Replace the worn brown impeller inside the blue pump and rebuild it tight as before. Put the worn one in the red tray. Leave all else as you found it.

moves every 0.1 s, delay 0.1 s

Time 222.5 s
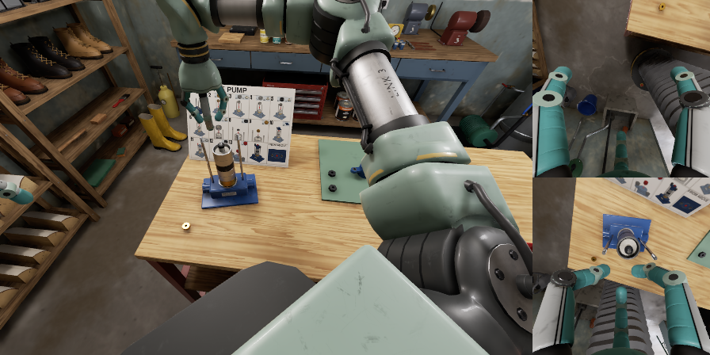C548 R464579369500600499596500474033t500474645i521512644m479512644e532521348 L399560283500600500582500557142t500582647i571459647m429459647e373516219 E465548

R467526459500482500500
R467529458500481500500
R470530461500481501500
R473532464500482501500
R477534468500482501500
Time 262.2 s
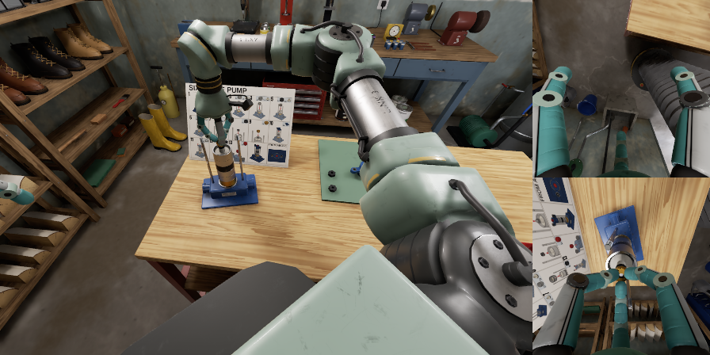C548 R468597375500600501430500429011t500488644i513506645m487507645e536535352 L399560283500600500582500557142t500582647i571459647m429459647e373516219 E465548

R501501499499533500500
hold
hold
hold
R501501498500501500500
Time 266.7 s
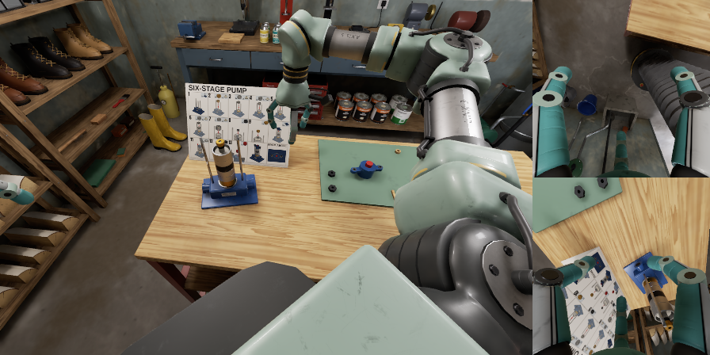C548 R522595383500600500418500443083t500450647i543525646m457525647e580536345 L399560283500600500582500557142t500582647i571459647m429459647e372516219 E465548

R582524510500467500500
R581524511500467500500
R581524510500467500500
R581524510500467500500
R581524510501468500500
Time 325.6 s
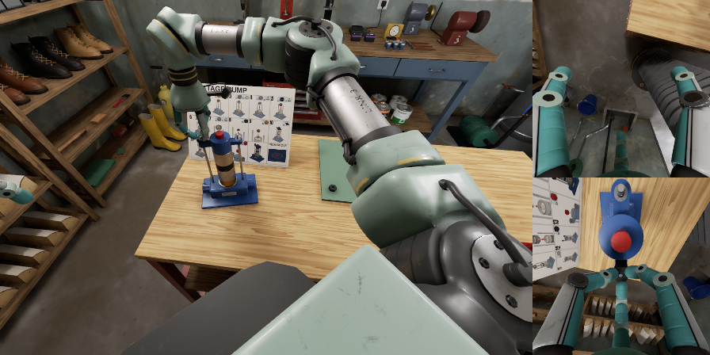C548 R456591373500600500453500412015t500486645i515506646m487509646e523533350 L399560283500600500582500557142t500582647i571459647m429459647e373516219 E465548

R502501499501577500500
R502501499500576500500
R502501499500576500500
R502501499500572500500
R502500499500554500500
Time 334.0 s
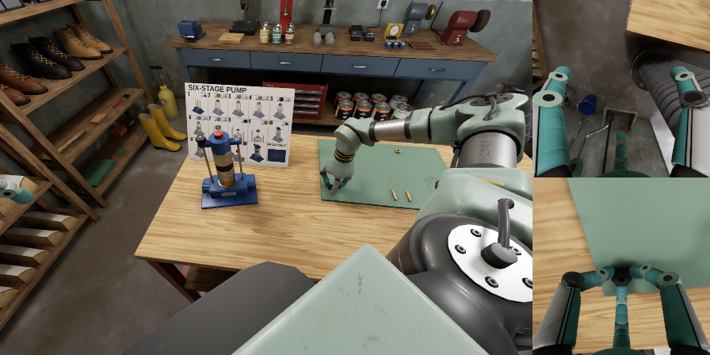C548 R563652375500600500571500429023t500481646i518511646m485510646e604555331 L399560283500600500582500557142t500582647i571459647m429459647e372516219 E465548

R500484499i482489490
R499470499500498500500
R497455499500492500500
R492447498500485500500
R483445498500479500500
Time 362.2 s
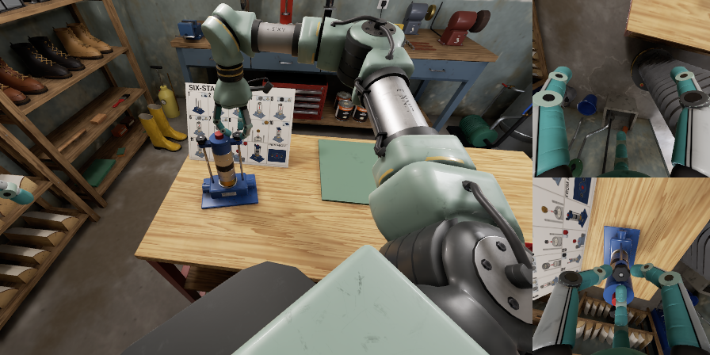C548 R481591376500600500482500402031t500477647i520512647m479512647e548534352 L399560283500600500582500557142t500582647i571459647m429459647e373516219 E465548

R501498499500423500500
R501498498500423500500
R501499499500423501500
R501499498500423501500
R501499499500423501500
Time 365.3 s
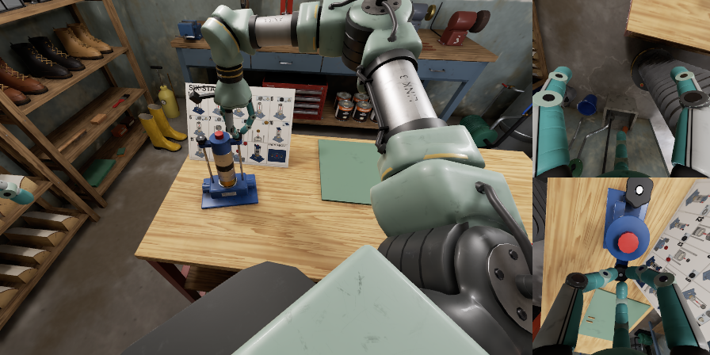C548 R481591376500600500530500595015t500486645i514507646m486509646e547525350 L399560283500600500582500557142t500582647i571459647m429459647e373516219 E465548

R501501498500577500500t500505498i491496496m508495496
R500501499500578500500t500506497i490495495m509494495
R500501499500578500500t500507497i489495495m510493495
R500501499500578500500t500508496i488494494m511493494
R500501499500577500500t500509496i487493493m512492493
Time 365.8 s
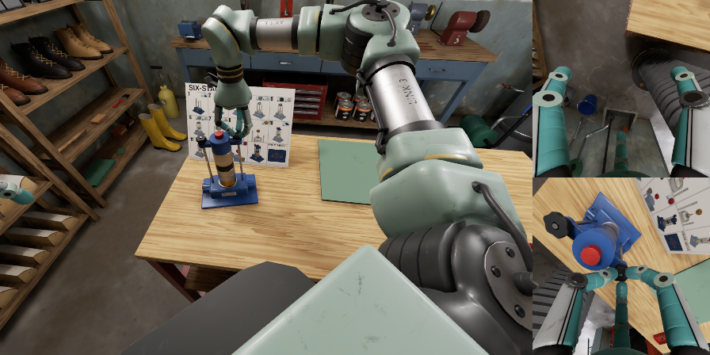C548 R481591376500600500597500523015t500486645i514507646m486509646e547527351 L399560283500600500582500557142t500582647i571459647m429459647e373516219 E465548

R500501499500577500500t500510495i486493492m513492492
R500501499500578500500i485492492m514491492
R500501499500578500500t500511495i484491491m515490491
R501501499501578500500t500512494i483491490m516490490
R501501499501578500500t500513493i482490489m517489489
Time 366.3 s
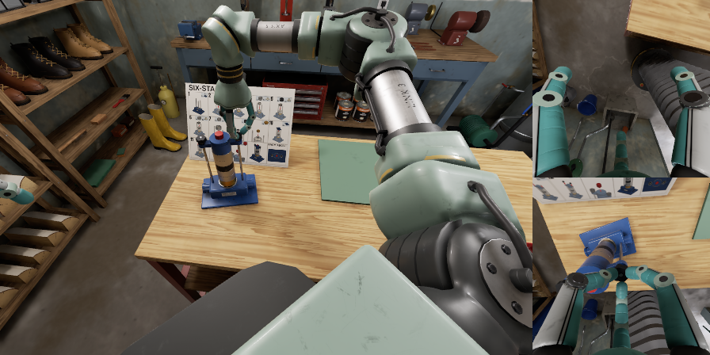C548 R481591376500600500570500428015t500486645i514507646m487509646e548530352 L399560283500600500582500557142t500582647i571459647m429459647e373516219 E465548

R501501500500578500500t500514493i481490489m518488489
R501501500500578500500
R501501500500577500500
R501501499500577500500
R501501499500578500500
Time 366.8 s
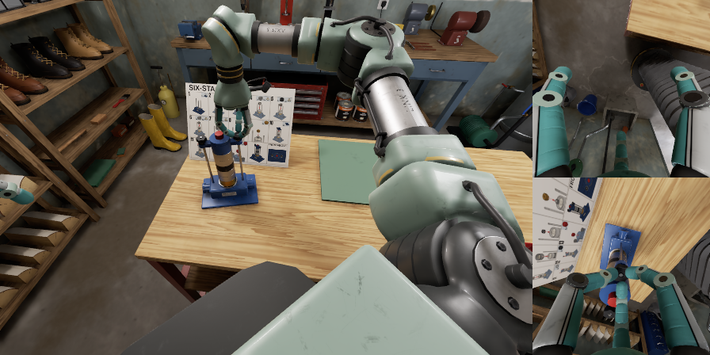C548 R481591376500600500474500403015t500486646i514507646m487509646e548534353 L399560283500600500582500557142t500582647i571459647m429459647e373516219 E465548

R501501499500578500500
R501501499500578500500
R501501499500578500500
R502501499500578500500
R502501499500577500500
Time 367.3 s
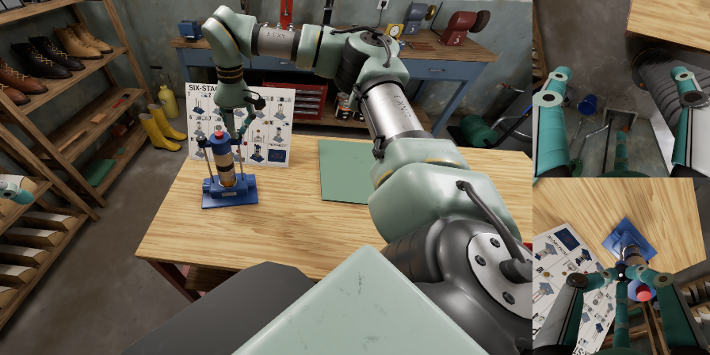C548 R481591376500600500404500473015t500486646i514507646m487509646e548538353 L399560283500600500582500557142t500582647i571459647m429459647e373516219 E465548

R502501499500574500500
R501501499500555500500
hold
hold
hold
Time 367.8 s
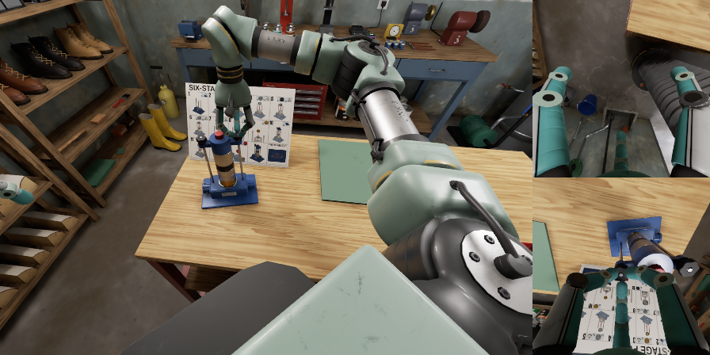C548 R481591376500600501412499548015t500486646i514507646m487509646e548542354 L399560283500600500582500557142t500582647i571459647m429459647e373516219 E465548

hold
hold
R501499498
R501498498499496499500t500508495i487493492m512492492
R501497498499476499500t500498499i497499498m502498498
R501496498499452500500t500491501i505504500m494502500
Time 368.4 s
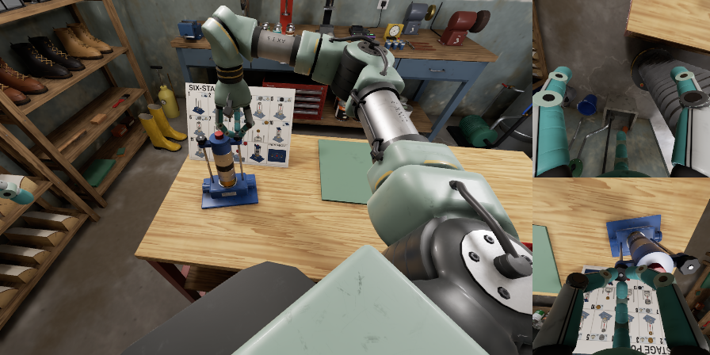C548 R481591376500600501413500549015t500486646i514507646m487509646e548542354 L399560283500600500582500557142t500582647i571459647m429459647e373516219 E465548

R502496498500433500500t500490502i507504501m493504501
R502496498500424500500i508504501
R501497499500420500500t500497501i504502501
R500499499500419500500i501501500m499501500
R500499500500418500500
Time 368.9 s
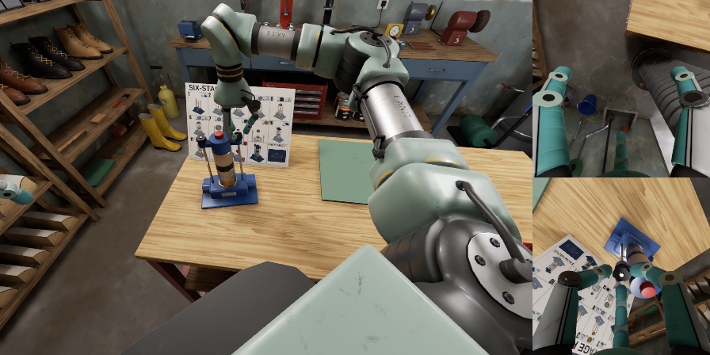C548 R481591376500600500404500471031t500476647i521512646m480512647e548537353 L399560283500600500582500557142t500582647i571459647m429459647e373516219 E465548

R500499499500418500500
R501498499500418501500
R501498498500418500500
R501498499500418500500
R501499499500418500500
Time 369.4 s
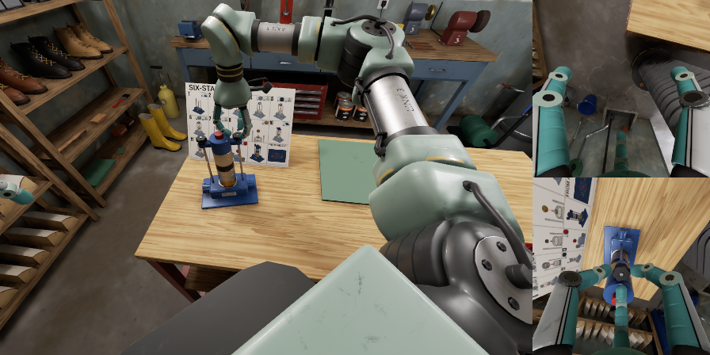C548 R481591376500600500483500401032t500476647i521512646m480512647e548533352 L399560283500600500582500557142t500582647i571459647m429459647e373516219 E465548

R501499499500418500500
R501499499500418500500
R500499499500418500500
R501498499500418500500
R501498499500418500500
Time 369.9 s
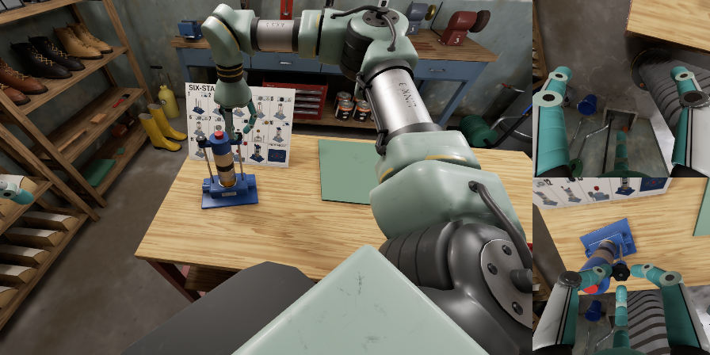C548 R481591376500600500580500441032t500476647i521512646m480512647e548529351 L399560283500600500582500557142t500582647i571459647m429459647e373516219 E465548

R501498499500418500500
R501498498499418500500
R500499498499418500500
R500499499500418500500
R500499499500418501500
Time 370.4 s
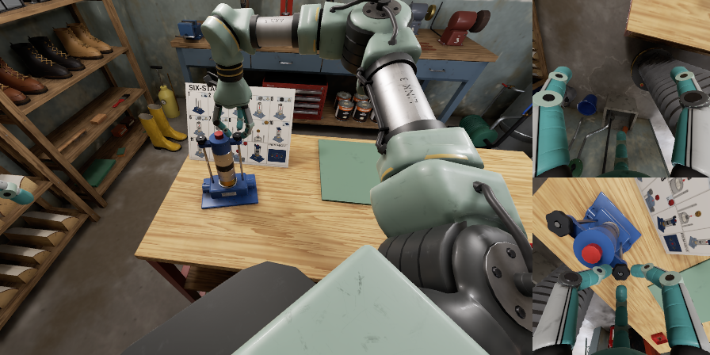C548 R481591376500600500589500545032t500476647i521512646m480512647e547526351 L399560283500600500582500557142t500582647i571459647m429459647e373516219 E465548

R501500499500418500500
R501501499500422500500
R501501499500443500500
R501500499500467500500
hold
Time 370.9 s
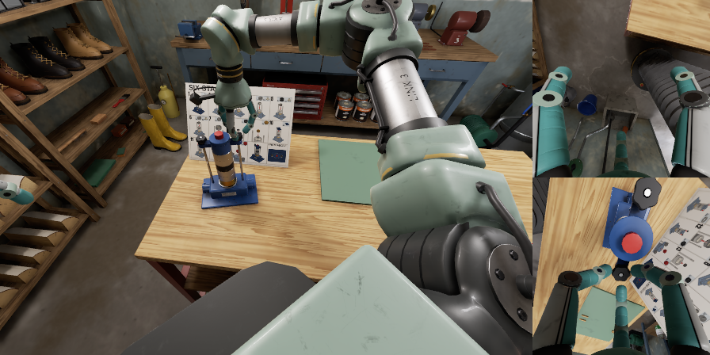C548 R481591376500600500506500600032t500476647i521512646m480512647e547525350 L399560283500600500582500557142t500582647i571459647m429459647e373516219 E465548

R501498498500495500500
hold
hold
R501499499
R501499499500502500500t500506499i497498500m503498500
R500500499500515500500i496498500m504497500
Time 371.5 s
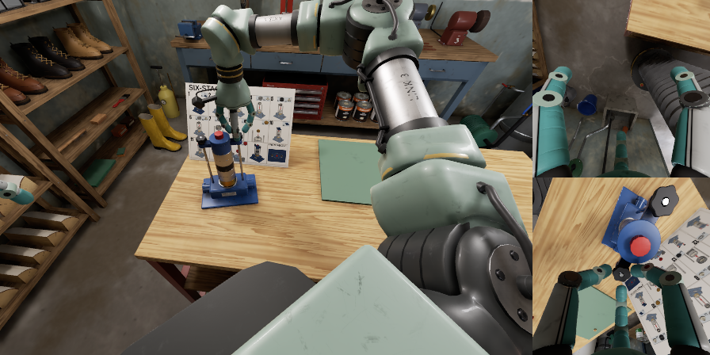C548 R481591376500600500493500600032t500476647i521512646m480512647e547524350 L399560283500600500582500557142t500582647i571459647m429459647e373516219 E465548

R500501499500526500500t500506499i496498500
R500501499500525500500t500505500i496498500m504497500
R500500499500517500500i496498500m504498500
Rt500504500i501500500m502499500
R501500499500507500500t500505500i501500500m500500499
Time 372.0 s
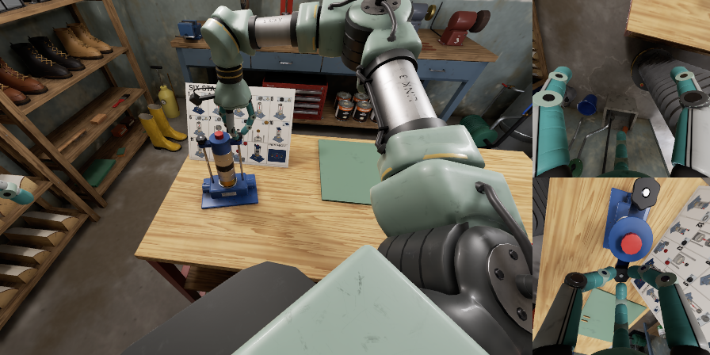C548 R481592376500600500517500599020t500483647i516509647m484509647e547525350 L399560283500600500582500557142t500582647i571459647m429459647e373516219 E465548

R501500499500525500500t500505500
R501501500500547500500t500506500
R501501500501566500500t500507499
R501502501501575500500t500507499
R501502501501579500500t500504498i496498498m502499499
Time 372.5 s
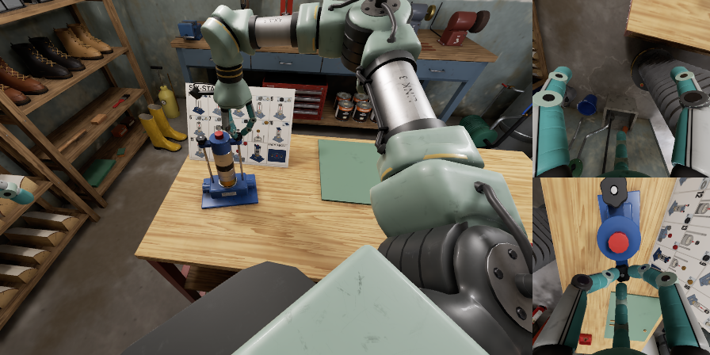C548 R481591376500600499554501584017t500489647i517510647m484509646e547526351 L399560283500600500582500557142t500582647i571459647m429459647e373516219 E465548

R502502501500580500500t500509495i488494495m510494496
R503502501500581500500t500514491i482490490m517490491
R503502501500581500500t500516490i480489488m519489488
R503502500500581499500t500517490
R503502500500581499500
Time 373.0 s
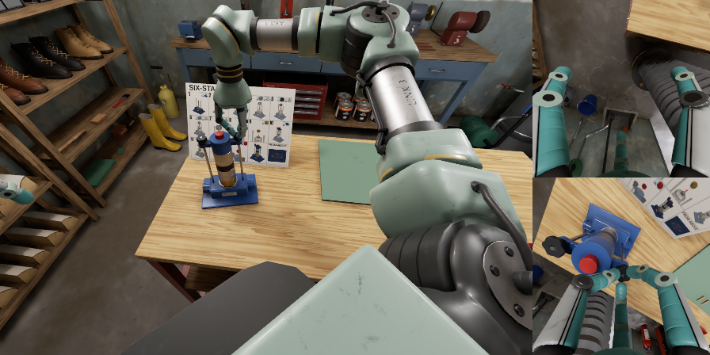C548 R481591376499600500600501493014t500489647i516508646m485509646e548529351 L399560283500600500582500557142t500582647i571459647m429459647e373516219 E465548

R503501499500581499500
R503501499500581500500
R503501498500581500500
R503501498500581500500
R502501497499581500500
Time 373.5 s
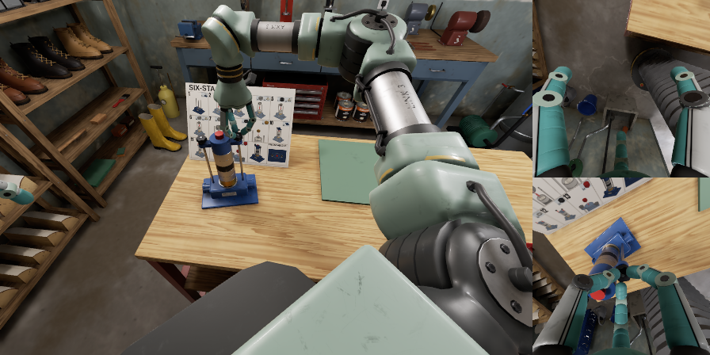C548 R481591377500600501541501409014t500489647i516508646m485509646e548531352 L399560283500600500582500557142t500582647i571459647m429459647e373516219 E465548

R502501497499581500500
R501501497499581500500
R501501497500581500500
R500501497500581500500
R500501497500581500500
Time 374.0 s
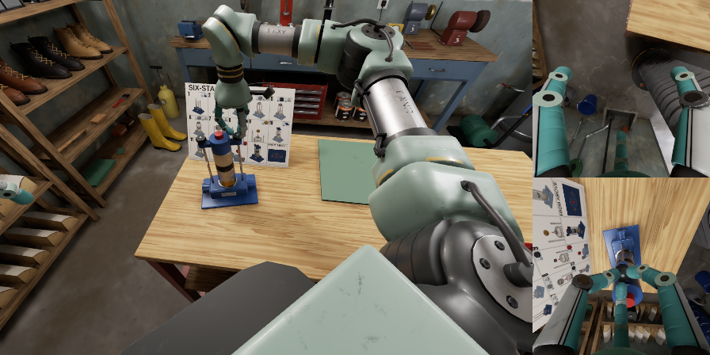C548 R481591377500600501438500422014t500489647i516508646m485509646e548535352 L399560283500600500582500557142t500582647i571459647m429459647e373516219 E465548

R499501497499581500500
R499501498499577500500
R499501498500557500500
hold
R498501498
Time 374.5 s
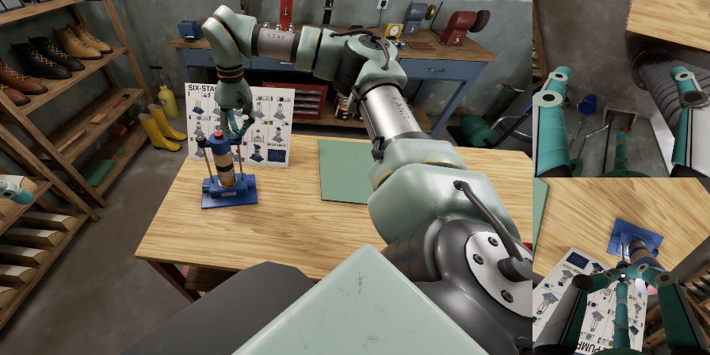C548 R481591377500600500401500512014t500489647i517507646m486509646e548539353 L399560283500600500582500557142t500582647i571459647m429459647e372516219 E465548

hold
hold
hold
Rt500517490m517489489
Rt500510494i485494493m512492493
Rt500496498i497501498m500499498
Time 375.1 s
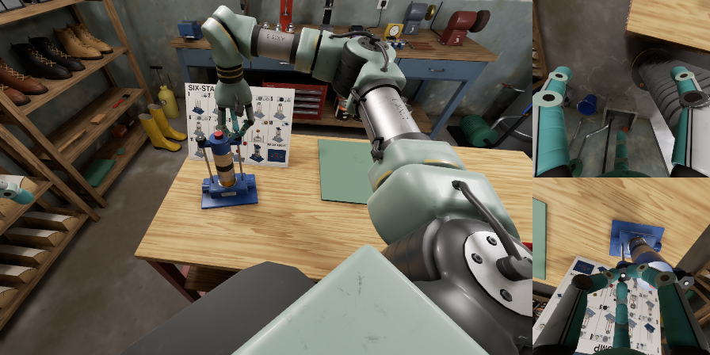C548 R481591377501600500403501525014t500489647i517507646m486509646e547540353 L399560283500600500582500557142t500582647i571459647m429459647e372516219 E465548

Rt500486500i505505501m492503501
Rt500485500i506507501m491505501
Rt500485501
Rt500493501
Rt500499500i501501500
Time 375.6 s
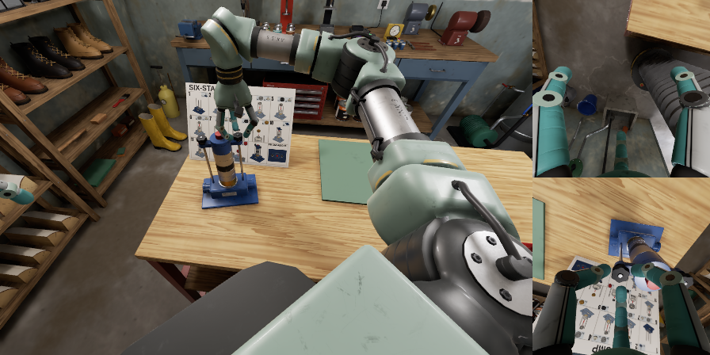C548 R481592376501600500403500525036t500473646i522513647m478513646e548540353 L399560283500600500582500557142t500582647i571459647m429459647e373516219 E465548

Rt500502500
hold
hold
hold
R501486499t500491500i508504500m493504500
R501473498500497500500t500483500i515508500m485508500
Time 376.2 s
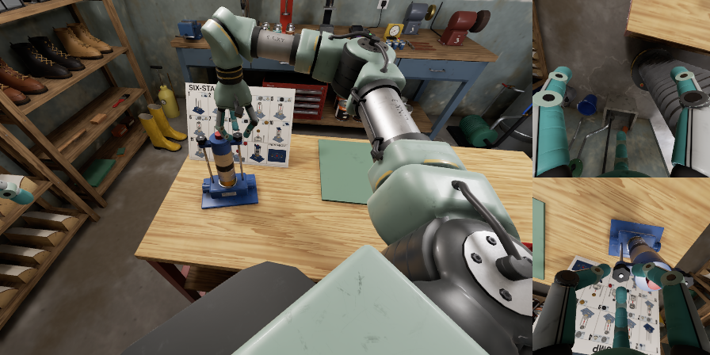C548 R481592376500600500403500525037t500474646i522513647m477513646e548540353 L399560283500600500582500557142t500582647i571459647m429459647e373516219 E465548

R503461495500485500500t500476500i521512500m479512500
R504456491500470500500t500476500i522513500m478513500
R508457485500454500500t500484500m485509500
R511460479500444500500
R515466473500438500500
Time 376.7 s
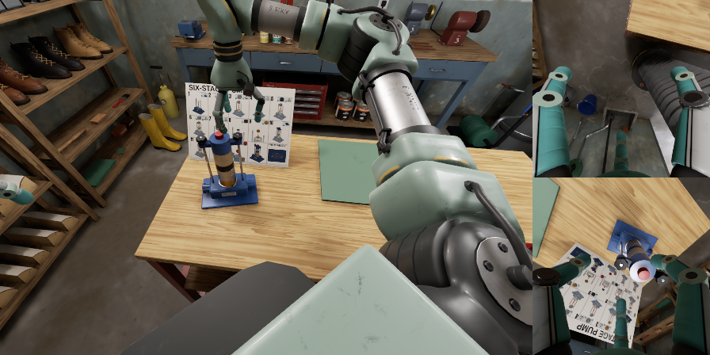C548 R483578374500600500400500492097t500443647i548528647m451528647e548531352 L399560283500600500582500557142t500582647i571459647m429459647e373516219 E465548

R517472469500435500500
R520477466500433500500
R521480464499433500500
R522481462499432499500
R522481461499434499500
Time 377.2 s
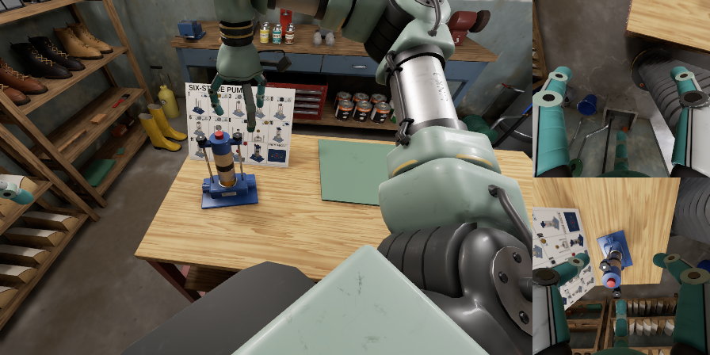C548 R489568362500600501443500418100t500442647i550529647m450529647e557522349 L399560283500600500582500557142t500582647i571459647m429459647e373516219 E465548

R521481461500440500500
R520482463500449500500
R515487473500465500500
hold
hold
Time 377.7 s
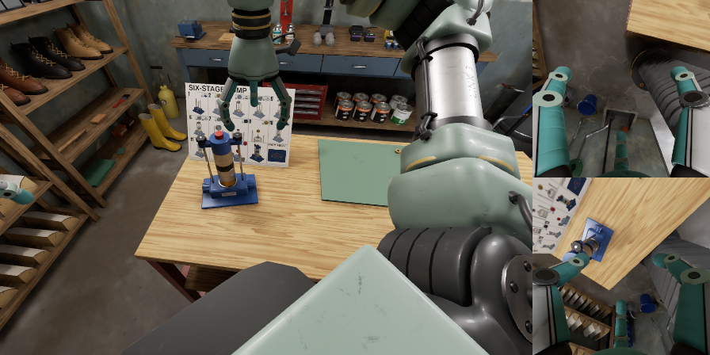C548 R496561349500600501510501401100t500442647i550529647m450529647e565517345 L399560283500600500582500557142t500582647i571459647m429459647e373516219 E465548

hold
hold
hold
hold
hold
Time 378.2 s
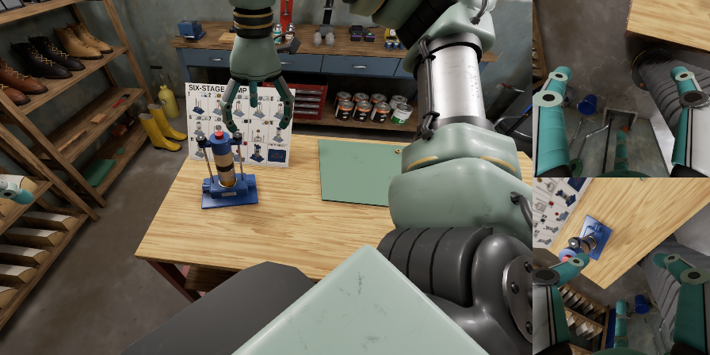C548 R497561348500600500514500401100t500442647i550529647m450529647e566516345 L399560283500600500582500557142t500582647i571459647m429459647e373516219 E465548

hold
hold
hold
hold
hold
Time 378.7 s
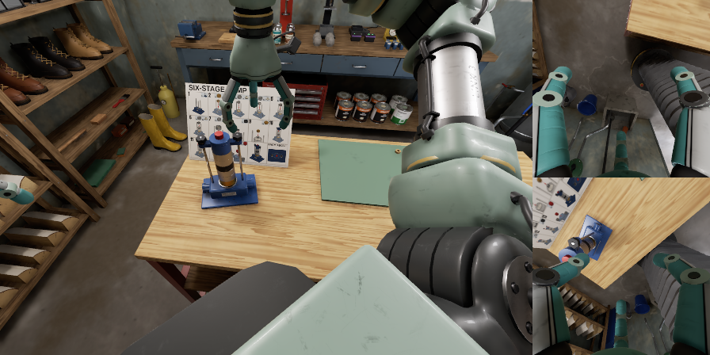C548 R497561348500600500514500401100t500442647i550529647m450529647e566516345 L399560283500600500582500557142t500582647i571459647m429459647e373516219 E465548

done
